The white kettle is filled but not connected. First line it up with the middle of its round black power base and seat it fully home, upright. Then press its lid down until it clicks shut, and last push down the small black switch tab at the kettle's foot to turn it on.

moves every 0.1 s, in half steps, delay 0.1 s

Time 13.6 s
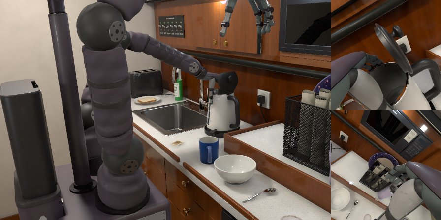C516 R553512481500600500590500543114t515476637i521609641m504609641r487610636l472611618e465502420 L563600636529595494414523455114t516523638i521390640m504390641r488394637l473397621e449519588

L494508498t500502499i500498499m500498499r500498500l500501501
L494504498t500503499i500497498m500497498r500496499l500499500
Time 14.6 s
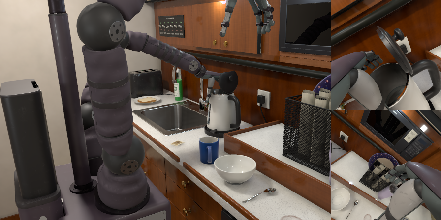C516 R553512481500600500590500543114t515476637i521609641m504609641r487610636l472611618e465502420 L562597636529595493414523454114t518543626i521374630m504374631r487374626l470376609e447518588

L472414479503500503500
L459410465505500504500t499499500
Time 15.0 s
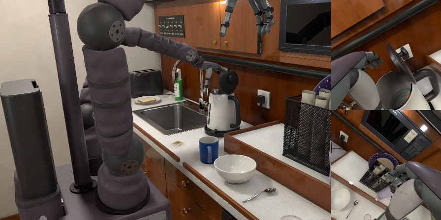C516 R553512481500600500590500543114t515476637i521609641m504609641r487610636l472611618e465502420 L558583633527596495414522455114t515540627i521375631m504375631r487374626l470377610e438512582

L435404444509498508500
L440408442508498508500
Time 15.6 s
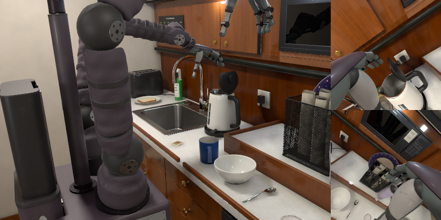C516 R553512481500600500590500543114t515476637i521609641m504609641r487610636l472611618e465502420 L546564619520598503413520455114t515540627i521375631m504375631r487374626l470377610e426505571

L510492467
hold
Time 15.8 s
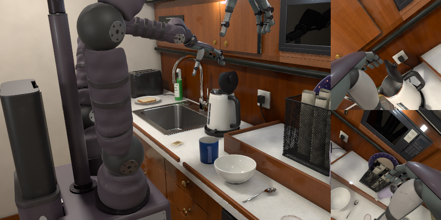C516 R553512481500600500590500543114t515476637i521609641m504609641r487610636l472611618e465502420 L546561614517598507413518455114t515540627i521375631m504375631r487374626l470377610e426504570

hold
hold
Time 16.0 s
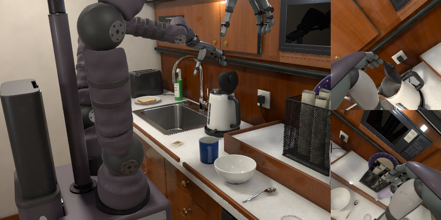C516 R553512481500600500590500543114t515476637i521609641m504609641r487610636l472611618e465502420 L547561613515598508413517455114t515540627i521375631m504375631r487374626l470377610e426504569

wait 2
L498500499
L497500501
hold
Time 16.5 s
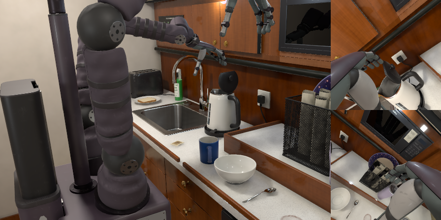C516 R553512481500600500590500543114t515476637i521609641m504609641r487610636l472611618e465502420 L547561613515598508412517455114t515540627i521375631m504375631r487374626l470377610e426504570

hold
hold
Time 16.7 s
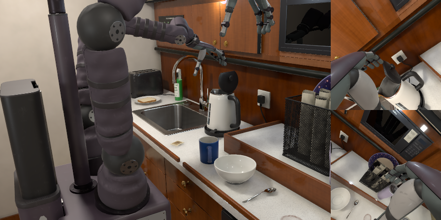C516 R553512481500600500590500543114t515476637i521609641m504609641r487610636l472611618e465502420 L547562613515598508412517455114t515540627i521375631m504375631r487374626l470377610e426504570

L498498499
Lt514488507i501494498m500497500
Lt552458508i503486494m500488500r499493500l499497497
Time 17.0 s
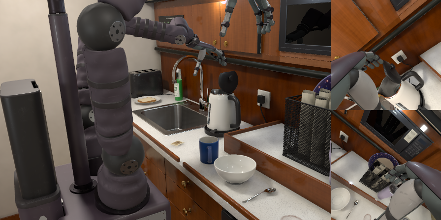C516 R553512481500600500590500543114t515476637i521609641m504609641r487610636l472611618e465502420 L547562613515598508412517455114t515540627i521375631m504375631r487374626l470377610e426504570

Lt573420492i505475487m500468495r498481496l495491492
Lt558392466i505477486m500463489r496473491l491487487
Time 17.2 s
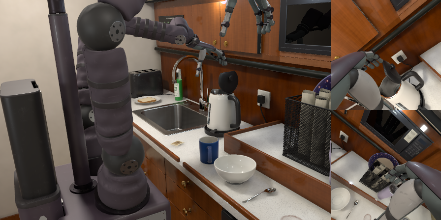C516 R553512481500600500590500543114t515476637i521609641m504609641r487610636l472611618e465502420 L547562613515598508412517455114t550515636i523365627m504366631r487369626l470377610e426504570

Lt507388450i503484488m500471486r496477489l490487486
Lt475420460i501493493l493495494
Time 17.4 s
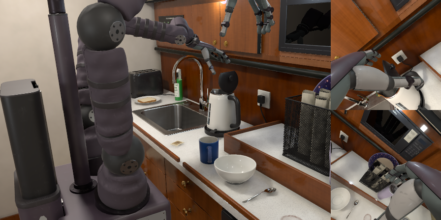C516 R553512481500600500590500543114t515476637i521609641m504609641r487610636l472611618e465502420 L547562613515598508412517455102t591463622i525350619m504343626r485355622l466370604e426504570

Lt471459478i501496496m501498499
Lt484490498i501503503m501513511
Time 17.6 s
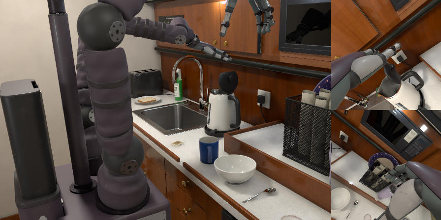C516 R553512481500600500590500543114t515476637i521609641m504609641r487610636l472611618e465502420 L547562613515598508412517455043t582395587i526344613m504331618r483343615l460365598e426504570

Lt491507511i502513513m500565529r501532521l500508507
Lt486517520i502530524m501622499r506599517l506558523
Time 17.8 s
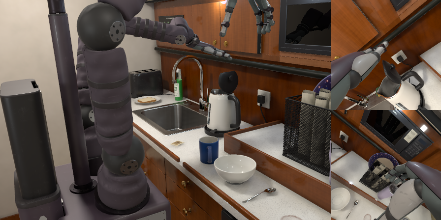C516 R553512481500600500590500543114t515476637i521609641m504609641r487610636l472611618e465502420 L547562613515598508412517455027t567384583i527345614m504340626r483343615l459366599e426504570

Lt476523519i502533523m501617445r509625467l516599496
Lt475518511i501524514m500568427r507588429l518590450
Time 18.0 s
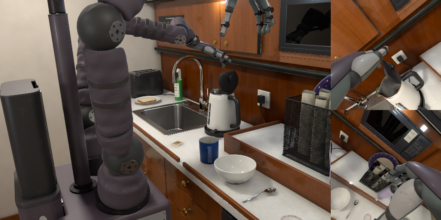C516 R553512481500600500590500543114t515476637i521609641m504609641r487610636l472611618e465502420 L547562613515598508412517455000t557396598i529364631m506432637r486413639l462402621e426504570

Lt481508504i500512506m500516453r503529432l513543436
Lt492504501l504505461
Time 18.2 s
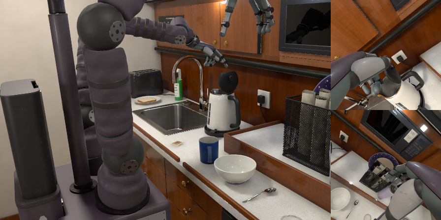C516 R553512481500600500590500543114t515476637i521609641m504609641r487610636l472611618e465502420 L547562613515598508412517455000t542406604i530378639m505469586r491471592l475465596e426504570

Lt499503501m500499492r500498492
L498502499r500499498l500499497
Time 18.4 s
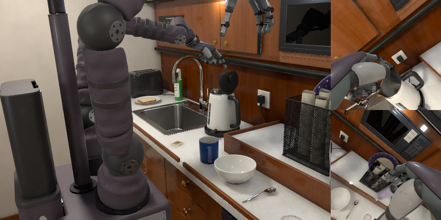C516 R553512481500600500590500543114t515476637i521609641m504609641r487610636l472611618e465502420 L547562613515598508412517455000t534409605i529382640m505470573r491471563l478470560e426504570

L499518497t500502500
L498536499t500501500l500500499
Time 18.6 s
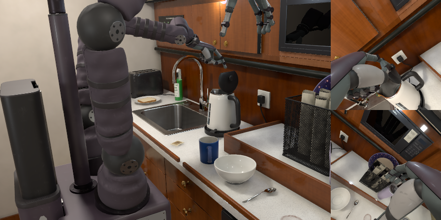C516 R553512481500600500590500543114t515476637i521609641m504609641r487610636l472611618e465502420 L547562613515598508412517455000t535411606i529382640m505469568r491470561l478470557e426504570

L494550508t499500500
L489552521
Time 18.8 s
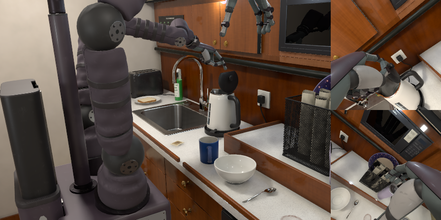C516 R553512481500600500590500543114t515476637i521609641m504609641r487610636l472611618e465502420 L547565613515598508412517455000t535412605i529382640m505469567r491470561l478470556e427504570

L480542535
L474530545
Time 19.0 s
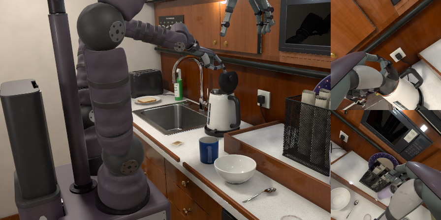C516 R553512481500600500590500543114t515476637i521609641m504609641r487610636l472611618e465502420 L546570615515599508412517455000t534411606i529382640m505469567r491470561l478470556e427505571

L470526555
L468532560
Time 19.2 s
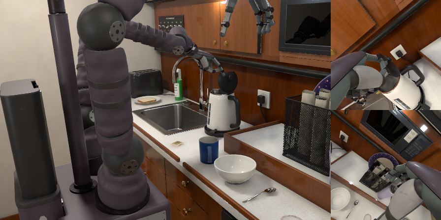C516 R553512481500600500590500543114t515476637i521609641m504609641r487610636l472611618e465502420 L545572618515599508412517455000t534411606i529382640m505469567r491470561l478470556e427505571

L464542563
L466552559
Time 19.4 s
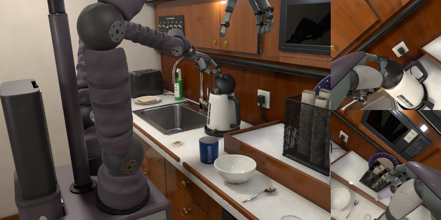C516 R553512481500600500590500543114t515476637i521609641m504609641r487610636l472611618e465502420 L542574623515598508412517455000t534411606i529382640m505469567r491470561l478470556e426505572

L469558552
L475560542
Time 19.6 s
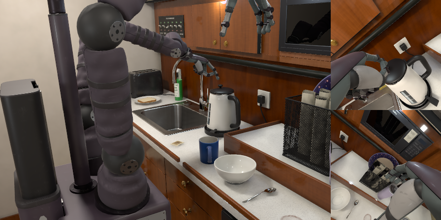C516 R553512481500600500590500543114t515476637i521609641m504609641r487610636l472611618e465502420 L539578628515598508412517455000t534411606i529382640m505469567r491470561l478470556e427506573

L482552527
L487540516
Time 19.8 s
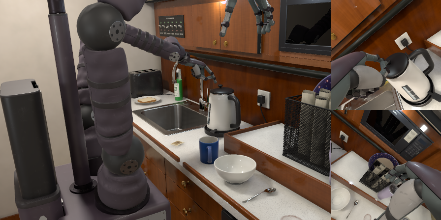C516 R553512481500600500590500543114t515476637i521609641m504609641r487610636l472611618e465502420 L537584632515598508412517455000t534411606i529382640m505469567r491470561l478470556e427506574

L491530505
L494528499
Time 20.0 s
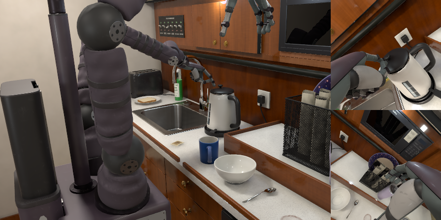C516 R553512481500600500590500543114t515476637i521609641m504609641r487610636l472611618e465502420 L536588634515598508412517455000t534411606i529382640m505469567r491470561l478470556e428507576

L495526496
L493526495
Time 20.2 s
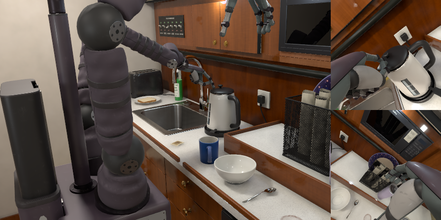C516 R553512481500600500590500543114t515476637i521609641m504609641r487610636l472611618e465502420 L536591634515598508412517455000t534411606i529382640m505469567r491470561l478470556e429507576

L493526495i500501500
L493530495
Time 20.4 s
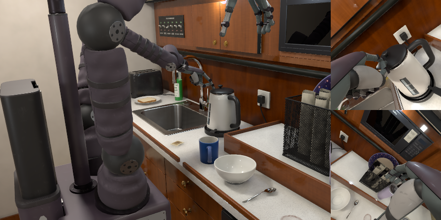C516 R553512481500600500590500543114t515476637i521609641m504609641r487610636l472611618e465502420 L535592634516598508413518455000t534411606i529380639m505469567r491470561l478470556e429507576

L495524496
Li500506502
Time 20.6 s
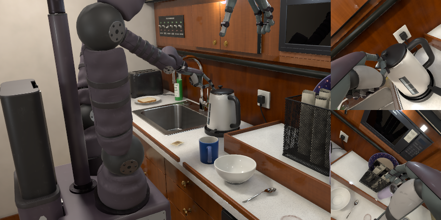C516 R552512481500600500590500543114t515476637i521609641m504609641r487610636l472611618e465502420 L535593634517598509413519455000t534411606i529378638m505469567r491470561l478470556e429507576

R500500500
hold
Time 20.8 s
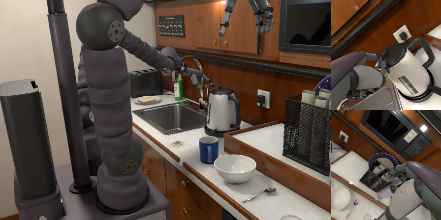C516 R552512481500600500590500543114t515476637i521609641m504609641r487610636l472611618e465502420 L535594634518598509413520455000t534411606i530377638m505469567r491470561l478470556e429507575

Li500507503
Li500508503
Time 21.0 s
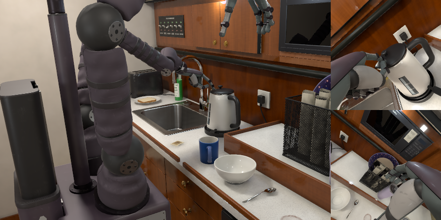C516 R552512481500600500590500543114t515476637i521609641m504609641r487610636l472611618e465502420 L535594634519598509413520455000t534411606i530378638m505469567r491470561l478470556e429507575

L499508497
L503490499499498506500i500509504
L504468495499498508500i500509504
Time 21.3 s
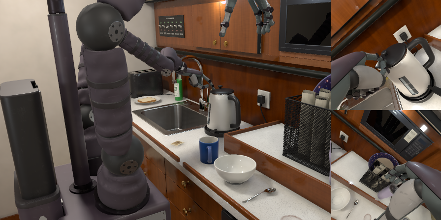C516 R552512481500600500590500543114t515476637i521609641m504609641r487610636l472611618e465502420 L535593634518598509413520455000t534411606i530378638m505469567r491470561l478470556e429507575

L505446489498500510500i499510504
L499440467494502515500
